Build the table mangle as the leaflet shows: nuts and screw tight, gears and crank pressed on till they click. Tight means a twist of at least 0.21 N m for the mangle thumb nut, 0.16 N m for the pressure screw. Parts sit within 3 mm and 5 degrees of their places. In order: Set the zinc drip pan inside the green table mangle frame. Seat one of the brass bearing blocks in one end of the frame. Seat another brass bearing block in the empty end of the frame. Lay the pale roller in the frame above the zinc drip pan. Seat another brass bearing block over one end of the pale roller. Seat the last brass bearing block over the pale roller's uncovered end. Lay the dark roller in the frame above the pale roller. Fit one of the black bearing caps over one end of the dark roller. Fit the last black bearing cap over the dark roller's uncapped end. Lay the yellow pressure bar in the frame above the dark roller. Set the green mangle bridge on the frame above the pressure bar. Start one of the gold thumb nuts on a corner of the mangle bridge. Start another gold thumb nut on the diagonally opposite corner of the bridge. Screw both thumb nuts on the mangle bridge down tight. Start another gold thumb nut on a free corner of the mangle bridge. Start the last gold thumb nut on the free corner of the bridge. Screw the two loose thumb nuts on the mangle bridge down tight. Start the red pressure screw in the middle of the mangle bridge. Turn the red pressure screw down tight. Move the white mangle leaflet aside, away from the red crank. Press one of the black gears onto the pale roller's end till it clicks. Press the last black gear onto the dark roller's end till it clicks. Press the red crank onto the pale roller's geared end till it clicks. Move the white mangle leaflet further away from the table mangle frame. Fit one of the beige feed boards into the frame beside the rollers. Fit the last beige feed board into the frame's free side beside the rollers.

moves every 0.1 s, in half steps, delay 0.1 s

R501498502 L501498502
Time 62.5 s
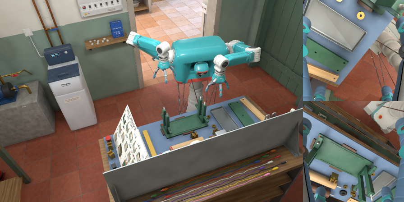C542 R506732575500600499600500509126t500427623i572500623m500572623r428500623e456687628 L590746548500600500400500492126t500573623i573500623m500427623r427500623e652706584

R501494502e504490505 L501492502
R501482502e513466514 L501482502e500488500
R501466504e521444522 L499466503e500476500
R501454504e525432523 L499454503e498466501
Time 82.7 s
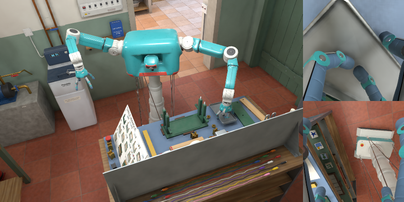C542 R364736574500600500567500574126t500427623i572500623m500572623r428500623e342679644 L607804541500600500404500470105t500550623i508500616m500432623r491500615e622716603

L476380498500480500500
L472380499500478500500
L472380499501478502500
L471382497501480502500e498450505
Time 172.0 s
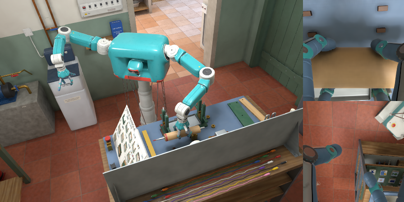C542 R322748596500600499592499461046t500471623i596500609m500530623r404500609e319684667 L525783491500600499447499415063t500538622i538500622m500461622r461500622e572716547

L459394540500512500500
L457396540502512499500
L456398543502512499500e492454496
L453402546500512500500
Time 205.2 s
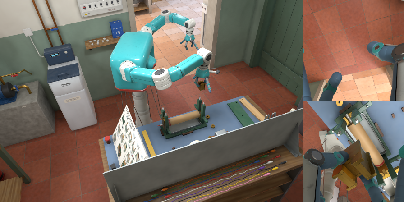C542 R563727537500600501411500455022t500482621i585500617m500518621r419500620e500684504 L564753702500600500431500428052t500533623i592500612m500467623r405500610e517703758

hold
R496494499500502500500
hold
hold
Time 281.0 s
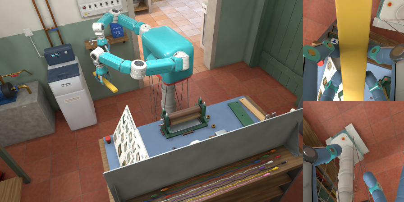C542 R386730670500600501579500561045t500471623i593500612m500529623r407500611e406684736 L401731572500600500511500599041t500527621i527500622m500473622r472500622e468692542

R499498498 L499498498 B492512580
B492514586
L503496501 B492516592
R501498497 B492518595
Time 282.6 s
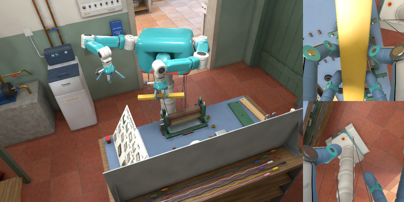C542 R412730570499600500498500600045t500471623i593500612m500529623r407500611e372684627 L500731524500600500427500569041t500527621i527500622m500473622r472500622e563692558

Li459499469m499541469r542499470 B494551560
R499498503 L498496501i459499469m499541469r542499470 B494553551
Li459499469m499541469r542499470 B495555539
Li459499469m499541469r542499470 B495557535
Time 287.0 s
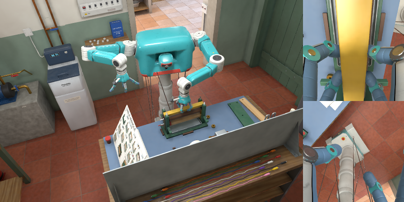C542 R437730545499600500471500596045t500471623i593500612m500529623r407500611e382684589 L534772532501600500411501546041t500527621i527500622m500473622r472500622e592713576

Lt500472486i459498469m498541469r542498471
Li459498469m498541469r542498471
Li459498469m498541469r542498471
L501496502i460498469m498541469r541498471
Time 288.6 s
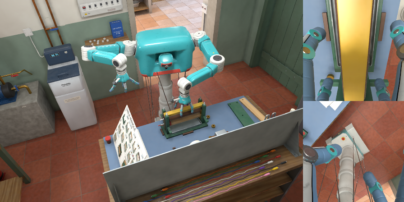C542 R437730545499600500471500596045t500471623i593500612m500529623r407500611e382684589 L534772532501600500412501547126t500580620i569500625m500430625r429500624e592713576

Lt500510489i515500485m500485485r486500486
hold
Lt500503496
hold
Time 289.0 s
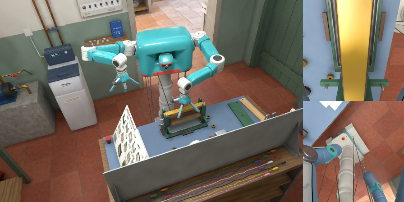C542 R437730545499600500471500596045t500471623i593500612m500529623r407500611e382684589 L534772532501600500412501547126t500602603i602500602m500399603r398500602e592713576

L501490502t500501499
L501466502500498500500
L510442505500494500500t500498502i499500501m500501501r505500505
L543432508500482500500t500488510i491500507m500508507r512500510
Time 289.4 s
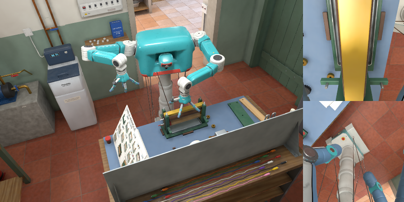C542 R437730545499600500471500596045t500471623i593500612m500529623r407500611e382684589 L534769532501600500411501546126t500604600i602500603m500398603r396500600e592712576

L579436513500470500500i492500507m500508507r511500510
L605448516500460500500t500494504i494500504m500506504r505500504
L615458519500456500500i499500500m500501500r500500499
L617464520500454500500t500504495i502500497m500498497r497500496
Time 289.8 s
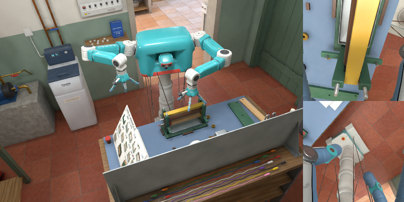C542 R437730545499600500471500596045t500471623i593500612m500529623r407500611e382684589 L549756534501600500404501528126t500589615i592500612m500408612r409500613e606705579

L617468519500452500500t500495502i514500486m500486486r485500486
L619476520500452500500t500493506
L621490519500454500500t500488508
L621506519500454500500t500495502i502500498m500498498r501500501
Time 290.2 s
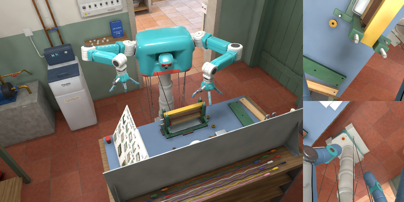C542 R437730546499600500471500596045t500471623i593500612m500529623r407500611e382684589 L575750538500600500400500492126t500589613i598500607m500402607r401500606e625702591

L617522519500454500500t500484507i484500513m500516513r519500515
L612540516500456500500t500497502i495500504m500504504r506500505
L605554516500458500500t500500501i494500503m500505503r505500503
L601564516500460500500t500504499i502500497r497500496
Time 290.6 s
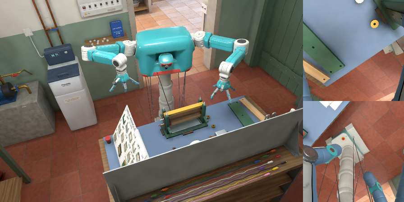C542 R437729546499600500471500596045t500471623i593500612m500529623r407500611e382684589 L600755541500600500409500459126t500576620i591500613m500409613r410500614e639703604

L598570514500460500500i499500499m500502500r500500498
L598572514499462498500i492500504m500508504r507500503
L596570515499462498500i490500507m500510507r510500507
L594568516500462500500i490500507m500510506r510500507
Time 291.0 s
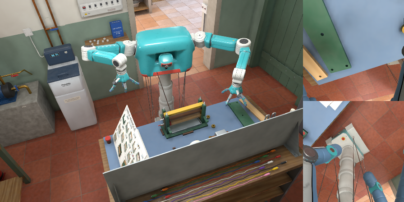C542 R437730546499600500471500596045t500471623i593500612m500529623r407500611e382684589 L622771544500600500425500434126t500580619i590500612m500410612r410500612e645708613

L588562516500466500500i495500504m500506504r505500504
L570550512500474500500t500495502i491500504m500509504r509500504
L548534509499480498500t500481507i471500509m500528509r528500509
L523516505t500501499i498500501m500500501r502500501
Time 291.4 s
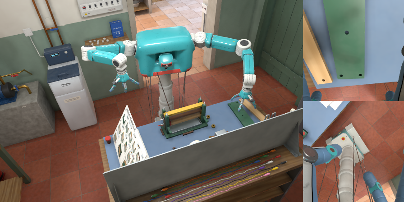C542 R437729546499600500471500596045t500471623i593500612m500529623r407500611e382684589 L640784547500600501444500417126t500579619i580500619m500420619r419500619e648713618

Lt500494502i489500504m500511504r512500504
L500496500498500501500t500510496i514500495m500487495r487500495
hold
Lt500507497
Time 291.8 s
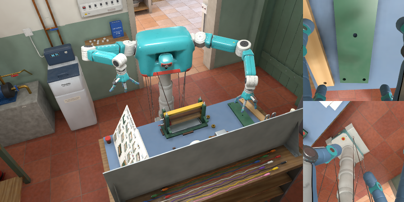C542 R437730546499600500471500596045t500471623i593500612m500529623r407500611e382684589 L644787548500600500448500415126t500572622i569500624m500430623r431500623e648714618

L499498503
hold
hold
hold
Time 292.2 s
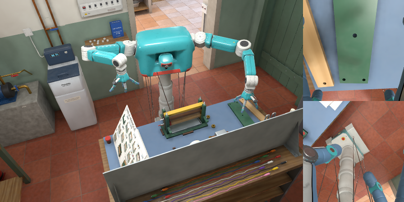C542 R437730546499600500471500596045t500471623i593500612m500529623r407500611e382684589 L644787548500600500448500415126t500579619i579500620m500421619r421500619e648714618

L500520500
L499546498
L497570499502502499500
L499580498
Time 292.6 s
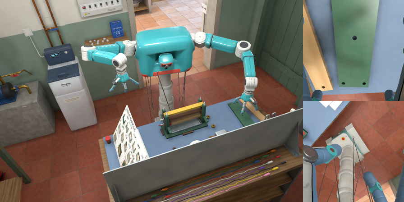C542 R437729546499600500471500596045t500471623i593500612m500529623r407500611e382684589 L643792547500600500448500415126t500580619i580500619m500421619r421500619e647717617

R501498502 L499572498500502500500
L500556500
L500544500
L499536503
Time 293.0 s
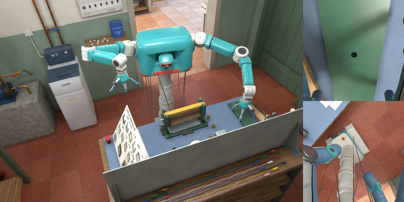C542 R437730546499600500471500596045t500471623i593500612m500529623r407500611e382684589 L643807547500600500446500416126t500580619i580500619m500421619r421500619e644725614

L499520503
hold
hold
Lt500495503i494500503m500504502r504500502
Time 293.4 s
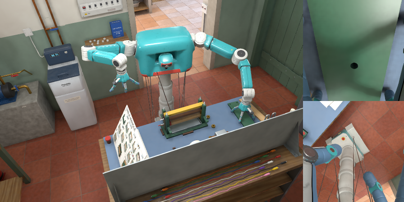C542 R437730546499600500471500596045t500471623i593500612m500529623r407500611e382684589 L643813547500600500446500416126t500580619i580500619m500421619r421500619e642728613

Lt500487504i486500504m500511504r511500504
Lm500511504r511500504
Li490500502m500509503r509500503
Li495500500m500507501r507500501
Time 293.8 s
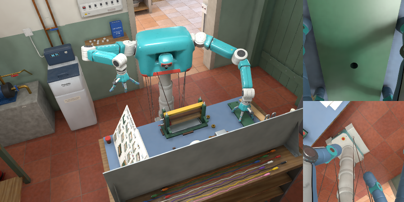C542 R437730546499600500471500596045t500471623i593500612m500529623r407500611e382684589 L643813547500600500446500416126t500569623i569500623m500428622r429500622e642728613

Lt500510497i501500500m500505500
Li501500500m500502500r499500500
Lt500492504i476500503m500522504r523500504
Lt500470506i451500498m500547499r548500499
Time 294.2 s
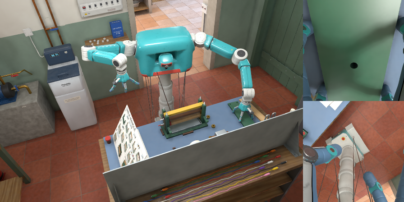C542 R437730546499600500471500596045t500471623i593500612m500529623r407500611e382684589 L643813547500600500447500416126t500572622i568500623m500433623r432500623e642728613

Lt500456504i435500487m500564489r566500489
Lt500460502m500562487r565500488
Li439500486m500562487r565500488
Lt500462501r564500488
Lm500561487
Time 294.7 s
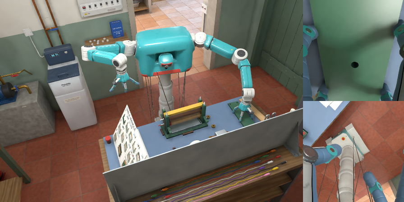C542 R437730546499600500471500596045t500471623i593500612m500529623r407500611e382684589 L643812547501600500447500416116t500567624i561500624m500438624r435500624e643728613

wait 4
L500500500
hold
hold
hold
L496474499501502502500t500463501i440499485r564499488
L487446498501504502500i440499485r564499488
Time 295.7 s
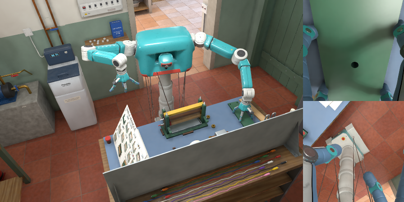C542 R437730546499600500471500596045t500471623i593500612m500529623r407500611e382684589 L643813547501600500447500416116t500567624i561500624m500438624r435500624e642728613

L466418493498514501500t500466502i443499488m500557490r560498491
L440400493497524499500i443498489r560498491
L425396492500528500500i444498489r560498491
L421400492500530500500i444498489r560498491
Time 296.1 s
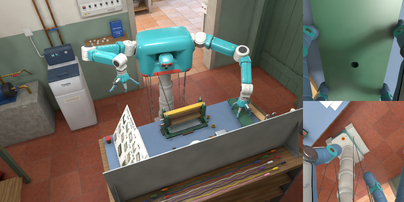C542 R437730545499600500471500596045t500471623i593500612m500529623r407500611e382684589 L636799546500600500438500421116t500567624i561500624m500438624r435500624e645721614

L418406490500532500500t500467502i444498489r560498491
L418404490500532500500i444498489r560498491e487462475
L418404490500532500500i444498489r560498491e484462472
L418404490500532500500i444498489m499556491r560498491e481462469
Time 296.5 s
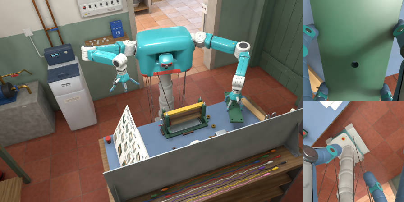C542 R437730545499600500471499596045t500471623i593500612m500529623r407500611e382683589 L619780543500600500422501438116t500568624i561500624m500438624r435500624e644713611

L417410493501532502500i444498489m499556491r559498491e476466468
L416406491499532503500i444498489m499556491r559498491
L410416491500534500500i444498489m499556491r559498491
L401426490500536500500i444497489m499556491r559497491
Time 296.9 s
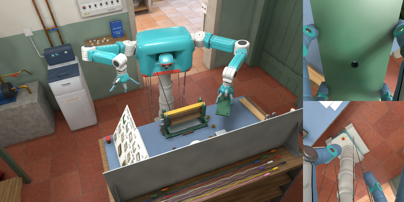C542 R437730545499600500471500596045t500471623i593500612m500529623r407500611e382684589 L601761541500600500409500459116t500568624i561500624m500438624r435500624e639705604

L392444489500540500500i444497489m499556491r559497491
L387460486500544500500i444497489m499556491r559497491
L383480486500544500500i444497489m499556491r559497491
L383494486500544500500i444497489m499556491r559497491
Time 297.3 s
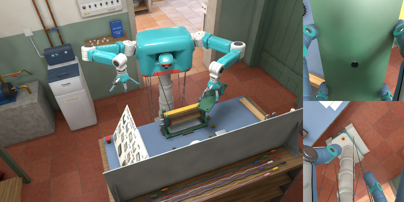C542 R437730545499600500471500596045t500471623i593500612m500529623r407500611e382684589 L579750538501600500401501488116t500568624i561500624m500438624r435500624e627702592

L383502488500546500500i444497489m499556491r559497491
L383506488499544503500i444497489m499556491r560497491
L386508489499542503500i444497489m499556491r560497491
L394506488498540501500i444497489m499556491r560497491
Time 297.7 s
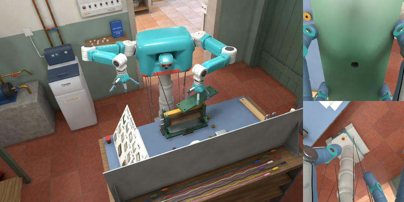C542 R437730545499600500471500596045t500471623i593500612m500529623r407500611e382684589 L553751534500600501402500522116t500568624i561500624m500438624r435500624e609703581

L414504492498532501500i444497489m499556491r560497491
L441500495500524500500i444497489m499556491r560497491
L470496500500512500500i444496489m499556491r560496491
Li444496489m499556491r560496491
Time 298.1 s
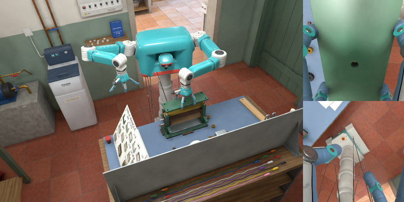C542 R437730545499600500471500596045t500471623i593500612m500529623r407500611e382684589 L535754532500600500411500545116t500568624i561500624m500438624r435500624e593704576

Lt500468502i444496489m499556491r560496491
Li444496489m499556491r560496491
Li444496489m499556491r560496491
Li444496489m499556491r560496491
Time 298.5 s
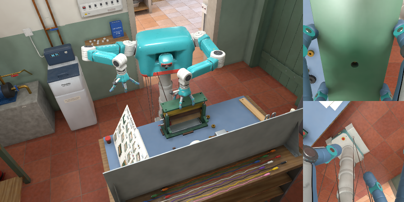C542 R437730545499600500471500596045t500471623i593500612m500529623r407500611e382684589 L534754532500600500411500546116t500568624i561500624m500438624r435500624e592704575

L501490504i444496489m499556491r560496491
Li444496489m499556491r559496491
L499490504i445496489m499555491r559496491
Li445496489m499555491r559496491
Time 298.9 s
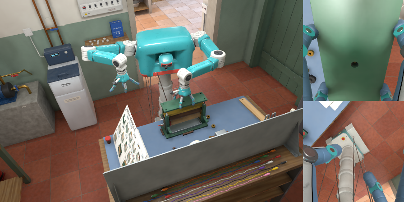C542 R437730545499600500471500596045t500471623i593500612m500529623r407500611e382684589 L534754532500600500411500546116t500568624i561500624m500438625r435500624e592704575

Li445496489m499555491r559496491
Lt500469503i445496490m498555492r559496492
L501496504i445496490m498555492r559496492
L501506504498498501500i445496490m498555492r559496492
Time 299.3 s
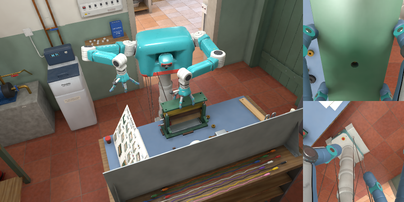C542 R437730545499600500471500596045t500471623i593500612m500529623r407500611e382684589 L534754532500600500411500546116t500568624i561500624m500438624r435500624e592704575

L502510506498496501500i445496489m498555491r559496491
Li445496489m498555491r560496491
Li445496489m498555491r560496491
Li445496489m498555491r559496491
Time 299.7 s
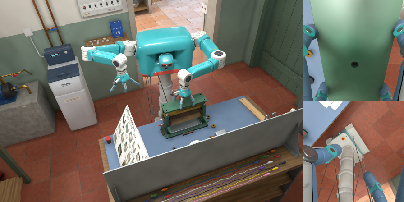C542 R437730545499600500471500596045t500471623i593500612m500529623r407500611e382684589 L534757532500600500411500545116t500568624i561500624m500438624r435500624e593706576

Li445496489m498555491r559496491
L501494502i445496490m498555492r559496492
L501498502t500470503i445496490m498555492r559495492
L501502502i445495490m498555492r559495492
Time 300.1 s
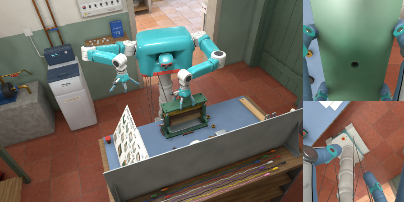C542 R437730545499600500471500596045t500471623i593500612m500529623r407500611e382684589 L534757532500600499411500545116t500568624i561500624m500438625r435500624e593706576

L499502503i445495489m498555491r560495491
L499502504i445495489m498555491r560495491
L499502504i445495489m498555491r560495491
L499502504i445495489m498555491r560495491
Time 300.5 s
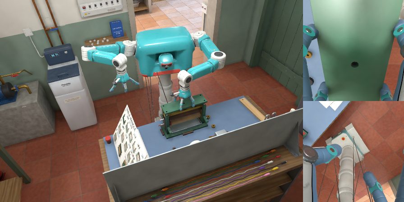C542 R437730545499600500471500596045t500471623i593500612m500529623r407500611e382684589 L534758532500600500411500545116t500568624i561500625m500438625r435500624e593707576

L499504503i445495490m498555492r560495492
L499500503i445495490m498555492r560495492
L499496504498498501500i445495490m498555492r560495492
L499492504i445495489m498555491r560495491
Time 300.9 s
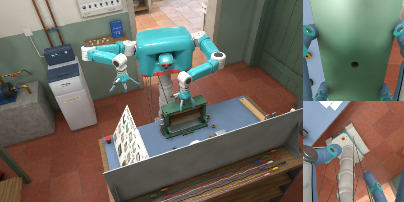C542 R437730545499600500471500596045t500471623i593500612m500529623r407500611e382684589 L534761532500600500411500545116t500568624i561500625m500438625r435500624e593708575

Li445495489m498555491r560495491
Li445495490m498555491r560495491
L499496504i445495490m498555491r560495491
L499504504i445495490m498555491r560495491
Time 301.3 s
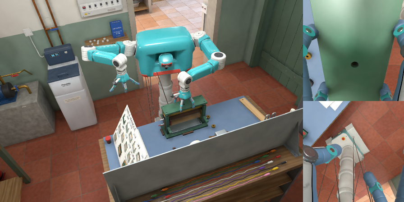C542 R437730545499600500471500596045t500471623i593500612m500529623r407500611e382684589 L534761532500600499411501545117t500568624i561500625m500438624r435500624e593708576

L499510504i445495490m498555491r560495491
L499510503i445495490m498555491r560495491
L499504503t499471503i445495490m498555491r560495491
L499498504i445495490m498555491r560495491
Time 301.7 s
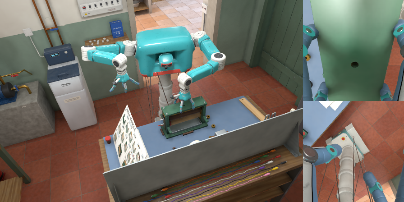C542 R437730545499600500471500596045t500471623i593500612m500529623r407500611e382684589 L534764532500600499411501545117t500568624i561500625m500438624r435500624e593710576

Li445495490m498555491r560495491
Li445495490m498555491r560495491
Li445495490m498555491r560495491
L499498503t499477503i450497493m498552493r555497494
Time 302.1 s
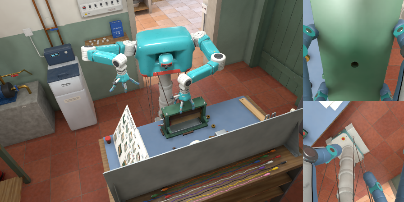C542 R437730545499600500471500596045t500471623i593500612m500529623r407500611e382684589 L534765532500600499411501545117t500568624i561500625m500438624r435500624e593710576

Lt500486503i464497500m498536501r538497502
Lt500492502i487498503m499513503r517498504
Lt500500501i506500500m500494500r498500501
Lt500502500i510500499m500491499r493500499
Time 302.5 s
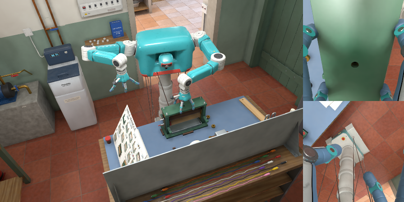C542 R437730546499600500471500596045t500471623i593500612m500529623r407500611e382684589 L534765532500600499411501545118t500569624i561500625m500437625r434500624e593710576

Li510500498m500492498
L501498502t500503499i508500498m500494498
Lt500503499i503500499m500497499
Lt500503499m500499500
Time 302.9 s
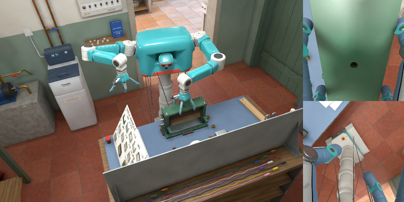C542 R437730546499600500471500596045t500471623i593500612m500529623r407500611e382684589 L534765532500600499411500545126t500571624i572500624m500428623r428500623e593710576

Rt500498501i502500498m500502501r498500498 Lt500501500
Rt500488503i497500502m500513503r503500502
Rt500474503i489500507m500528503r512500507 Lt500499500
Rt500463500i484500510m500538500r517500510 Lt500499500
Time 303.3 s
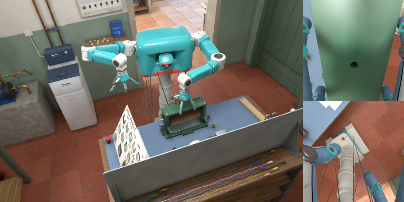C542 R437730546499600500471500596051t500468625i591500613m500532624r408500612e382684589 L534765532500600499410500544126t500574623i573500623m500427623r427500623e593710576

Rt500471498i486500507m500533497r515500508
Rt500480496i492500503r509500503
hold
hold
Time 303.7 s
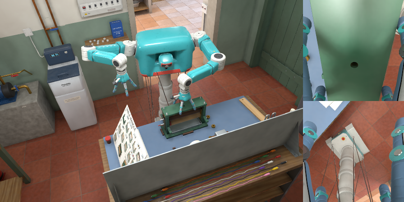C542 R437730546499600500471500596124t500431625i572500625m500569624r428500625e382684589 L534765532500600499410500544126t500573623i573500623m500427623r427500623e593710576

hold
R487504517500482500500t500511500i493500499m500492499r507500499 L498470501
R471512533500462500500t500513500i488500500m500488500r512500500 L490444497
R456518549501446497500t500512500i489500500m500489500r512500500 L456442484
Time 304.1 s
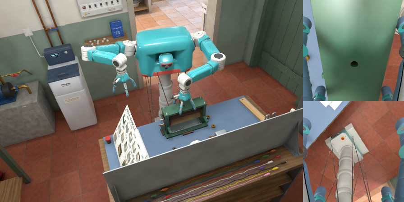C542 R436730547499600500466499594126t500429623i571500623m500571624r430500623e381684590 L534763532500600499410500544126t500573623i573500623m500427623r427500623e593709576

R448522556501438497500t500508500i489500500m500489500r511500500 L426458471
R454520550501444497500t500506500i489500500m500489500r511500500 L431476473
R468512537500458500500t500505500i489500500m500489500r512500500 L464490489
R488504519500476500500t500505500i489500500m500489500r511500500 L529494517
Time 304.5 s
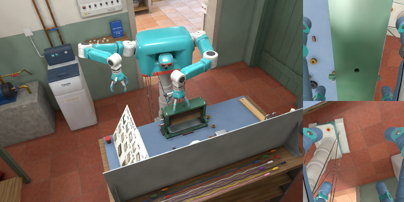C542 R426735557500600500431500573099t500443624i556500624m500556624r445500623e372685603 L522754527500600499410501544126t500573623i573500623m500427623r427500623e579704574

Rt500506500i489500500m500489500r512500500 L585490542
Rt500507500i489500500m500489500r512500500 L611488557
Rt500508500i489500500m500489500r512500500 L612488560
Rt500508500i488500500m500488500r512500500 L610488559502500499500
